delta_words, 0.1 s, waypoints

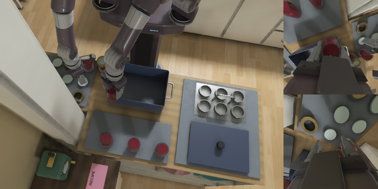R -263 998 518, 1 100 1, -48 0 88, 68. L -86 894 392, -10 98 -14, -77 1 64, 57. Base. Camera 1080, 4 92 39, 100 -4 0

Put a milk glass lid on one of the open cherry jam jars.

R right 1 down 24 tipaway 0 L right 1 up 1 tipaway 0 close 10 B501500500
